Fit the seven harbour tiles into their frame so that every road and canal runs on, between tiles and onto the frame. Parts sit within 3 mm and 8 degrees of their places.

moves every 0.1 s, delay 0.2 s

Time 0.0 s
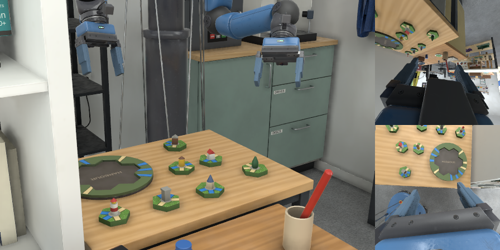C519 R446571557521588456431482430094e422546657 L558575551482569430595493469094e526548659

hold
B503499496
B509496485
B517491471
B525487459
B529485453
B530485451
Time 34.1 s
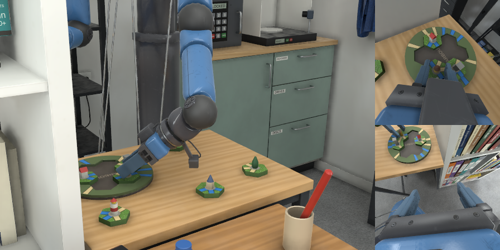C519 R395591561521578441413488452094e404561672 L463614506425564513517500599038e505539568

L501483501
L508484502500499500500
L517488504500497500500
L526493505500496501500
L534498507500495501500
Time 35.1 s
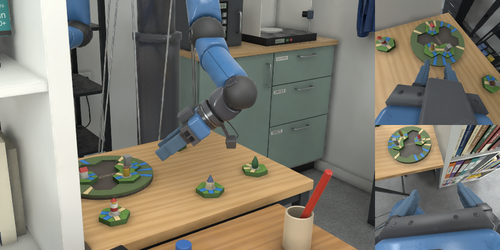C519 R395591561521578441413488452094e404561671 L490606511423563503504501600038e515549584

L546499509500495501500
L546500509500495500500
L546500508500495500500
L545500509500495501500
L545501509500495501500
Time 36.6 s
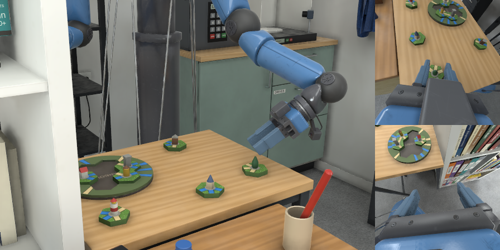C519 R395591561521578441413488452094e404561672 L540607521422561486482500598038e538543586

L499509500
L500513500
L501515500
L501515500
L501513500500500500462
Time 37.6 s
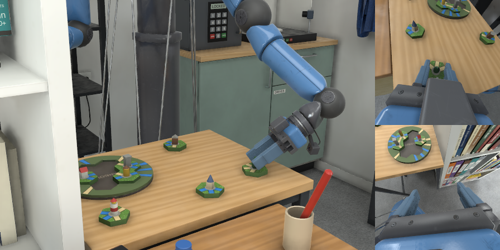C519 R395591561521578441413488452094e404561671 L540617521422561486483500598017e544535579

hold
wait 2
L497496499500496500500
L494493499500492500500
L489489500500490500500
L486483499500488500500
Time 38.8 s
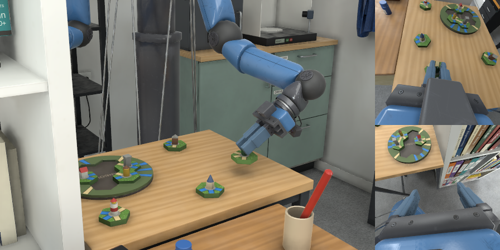C519 R395591561521578441413488452094e404561671 L530604519431561461451500587015e522556605

L476480499500481501500
L477486498499482500500
L477493498499482500500
L477498499500482501500
L478500500500482501500
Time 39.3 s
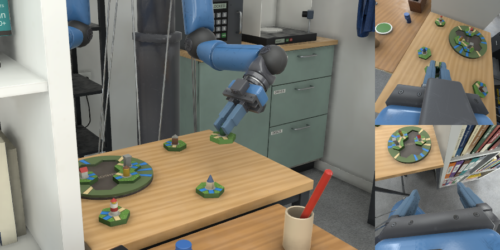C519 R395591561521578441413488452094e404561672 L517594518449561440424500565015e506561623

L478500500500482500500
L478500500499482500500
L479500500499482500500
L479500501500482500500
L479500501500482500500
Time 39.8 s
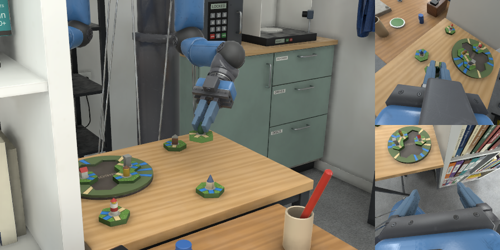C519 R395591561521578441413488452094e404561671 L504594518473561425406500535015e500561639

L479500501500482500500
L478500501500482500500
L478500501500482501500
L479499501500482501500
L480499502500482500500
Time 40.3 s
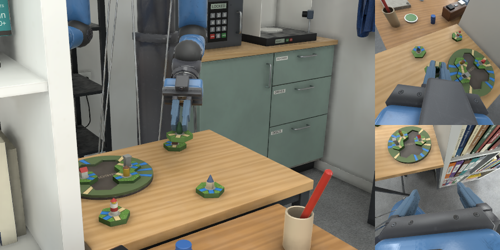C519 R395591561521578441413488452094e404561671 L492594519500561421400500501015e506560644

L480500502500482500500
L479500502500481500500
L479500502500481501500
L479499502500482501500
L479500503500482500500
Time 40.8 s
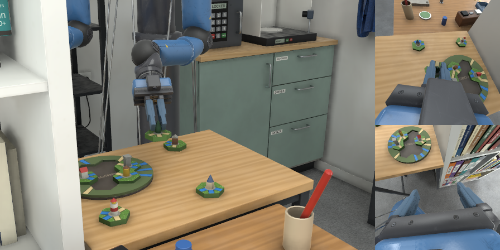C519 R395591561521578441413488452094e404561671 L480594520527560425406500466015e506561632

L478500503501482500500
L478500503501482500500
L478500504500482500500
L478500504500482500500
L477500504501482501500
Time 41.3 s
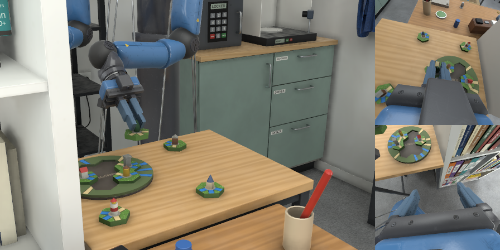C519 R395591561521578441413488452094e404561672 L469594521549560437421500439015e492560616

L477500504500482501500
L479503504500482500500
L481508504501483500500
L485515504501485501500
L490520503500488501500
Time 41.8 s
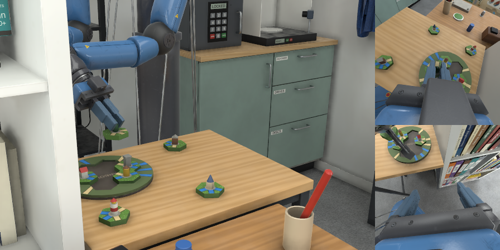C519 R395591561521578441413488452094e404561672 L456596524569560460450500413015e474552601

L495522502500493500500
L499522501
L500518501
L500513501
L500506500
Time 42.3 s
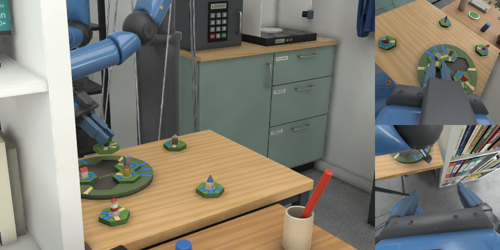C519 R395591561521578441413488452094e404561672 L453607525574560469461501408015e465546594

hold
hold
hold
L500501500
L500503500
L500505500
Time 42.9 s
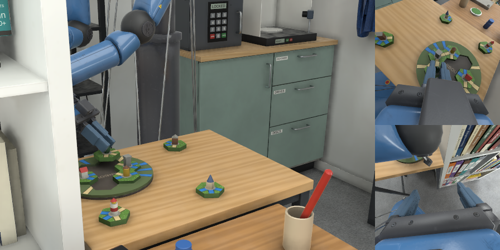C519 R395591561521578441413488452094e404561672 L453609525573561469460500408015e465545593

L500505500
L500505500
L500504500
L500504500
L501504500
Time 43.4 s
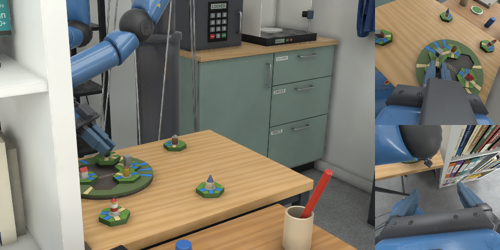C519 R395591561521578441413488452094e404561672 L453612525573560469460500408015e464544592

L501503500
L501504500
L500504500
L500503501
L500502501
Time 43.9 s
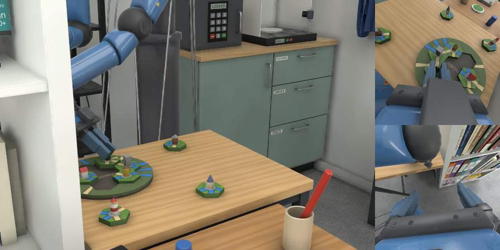C519 R395591561521578441413488452094e404561672 L453614524573560469460500408015e463543591

hold
hold
L500500500500500500523
hold
hold
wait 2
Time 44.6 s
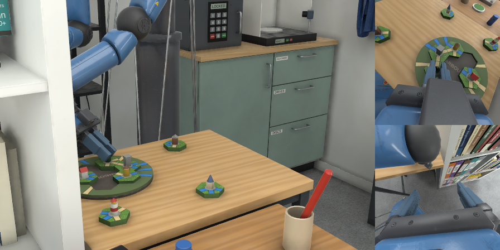C519 R395591561521578441413488452094e404561672 L453615525573560469460500408016e462542591

hold
hold
hold
L500493500
L501486500
L508480497
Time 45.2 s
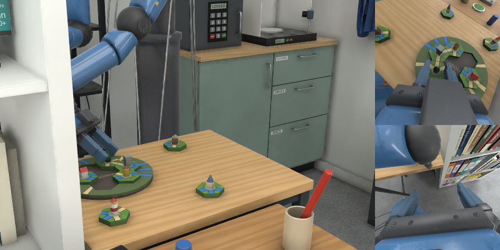C519 R395591561521578441413488452094e404561672 L453615525573560469460500408038e463543591

L516477492
L526479487
L533484483499501499500
L539492480
L542497478
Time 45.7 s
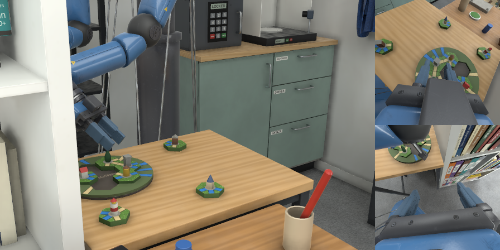C519 R395591561521578441413488452094e404561671 L464603519573560468460500408038e473550596

L543499478500501499500
L543500478
L543500478
L543500478499501499500
L543501478
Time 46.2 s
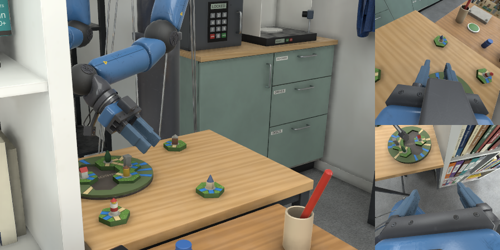C519 R395591561521578441413488452094e404561671 L488603507573560467459500409038e484552594

L542504478
L539507479
L534508482499501499500
L526507486
L518505490
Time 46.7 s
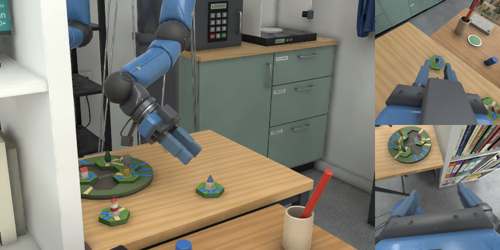C519 R395591561521578441413488452094e404561672 L510606495573559466458500409038e491552589

L509502495
hold
hold
hold
hold
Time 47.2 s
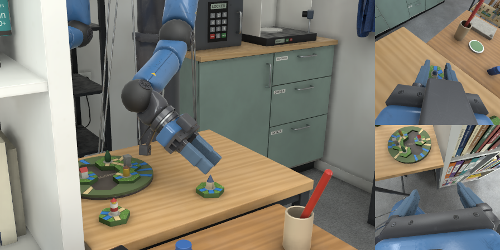C519 R395591561521578441413488452094e404561672 L516607493574558465457500410038e492551587

L500504501
L500509501
L500513500
L500515500
L500514500
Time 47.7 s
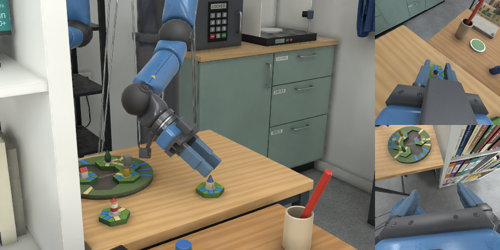C519 R395591561521578441413488452094e404561671 L516612493574558465457500410038e492550586

L500512500500501500462
L500508500
L500504500
hold
L500500500
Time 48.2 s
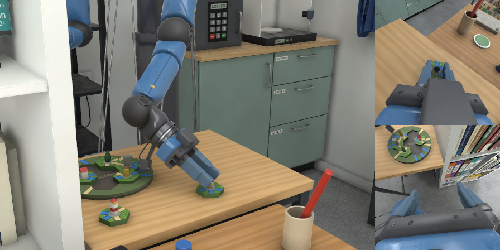C519 R395591561521578441413488452094e404561671 L516617493573558465457500410016e491549584

hold
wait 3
L496495501500504500500
L491488501500509500500
L486479502500514500500
L483473503500517500500
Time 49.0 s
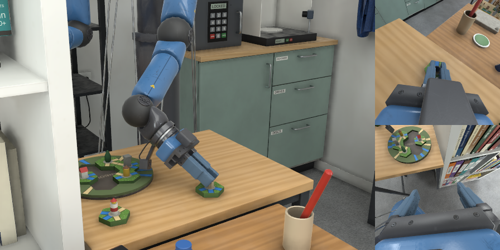C519 R395591561521578441413488452094e404561671 L514615493572558462453500412014e492551588

L480471505500518500500
L478471506500518500500
L477477505500517500500
L477485504499517500500
L477493505499518499500
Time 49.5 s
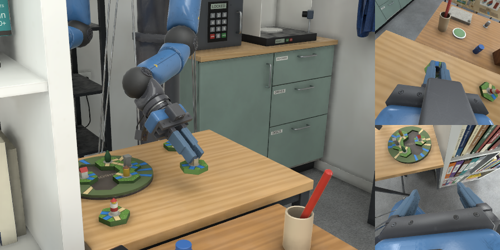C519 R395591561521578441413488452094e404561671 L502600495553559439425500434014e496558607

L476498506500518499500
L476499506500518500500
L476499506500518501500
L476500506500517501500
L476501507500517500500
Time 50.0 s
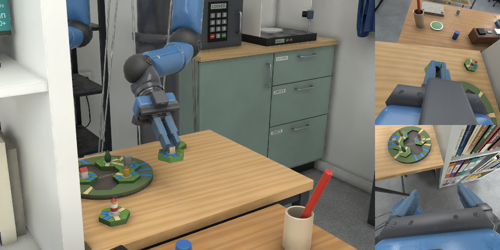C519 R395591561521578441413488452094e404561671 L489598498529559424407500464014e499561618

L475501507500518500500
L475500507500518500500
L476499507500518500500
L476500508500518501500
L476500508500518501500
